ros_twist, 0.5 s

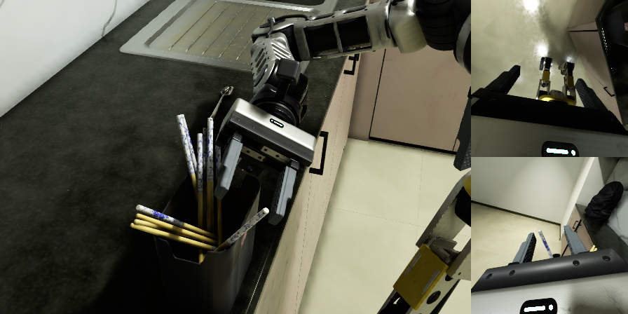R 501 -39 204, 63 76 -14, 73 -53 43, 56. L 341 151 295, 0 0 -100, 0 -100 0, 110. Camera 732 363 596, -38 -72 -59, -89 46 1

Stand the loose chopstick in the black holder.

right_twist: {linear: {x: -0.057, y: -0.070, z: 0.167}, angular: {x: 0.00, y: 0.00, z: 0.00}}
right_gripper: {position: 0.056}
left_twist: {linear: {x: 0.000, y: 0.000, z: 0.000}, angular: {x: 0.00, y: 0.00, z: 0.00}}
left_gripper: {position: 0.110}
